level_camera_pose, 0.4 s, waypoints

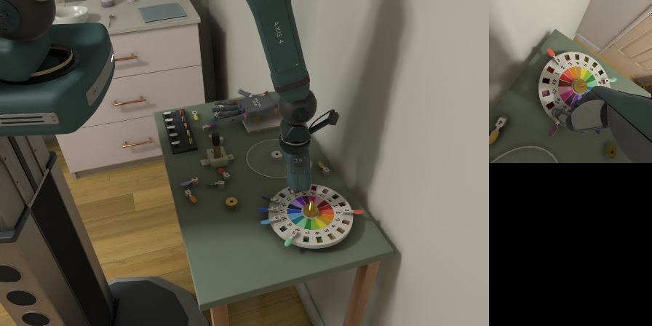R 108 664 723, -3 80 60, 4 60 -80, 0, tips 46 49 118, 21 47 121, 6 33 82. Base. Camera 1517, -1 64 77, 100 2 0
R527666431497580560504560420000t500500500i500500500m500500500 B500500500

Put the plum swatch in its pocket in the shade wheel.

R527667431497580560504560420000t498501499i499500500
